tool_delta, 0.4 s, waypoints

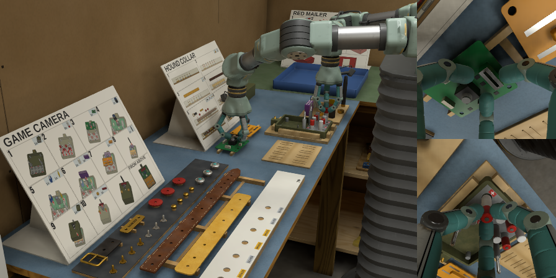R 402 575 1666, 1 100 0, -14 0 -99, 9, tips 0 -12 146, 11 6 146, -11 6 146. L 88 643 1555, 0 100 0, 58 0 81, 31, tips 0 24 133, 20 -12 133, -20 -12 133. Base. Camera 663, 0 38 92, 100 0 0

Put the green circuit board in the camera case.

R500501506501501500491t500509495i489491493m510495495 L499501504500500500499t500499499i500500500m500500500 B500500500
